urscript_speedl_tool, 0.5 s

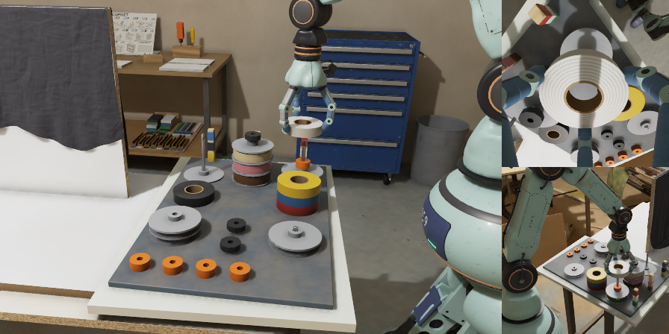R 129 329 1007, -1 100 0, 19 0 -98, 87, tips 0 -54 147, 44 25 146, -44 25 146. Base. Camera 554, 1 41 91, 100 -2 0

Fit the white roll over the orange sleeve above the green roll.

speedl(in_tool([0.014, -0.003, 0.122, 0.00, 0.00, 0.00]), a=5)
rq_move(125)
set_thumb([0.000, 0.000, 0.000])
set_index([0.000, 0.000, 0.000])
set_middle([0.000, 0.000, 0.000])
set_base([0.000, 0.000, 0.000])
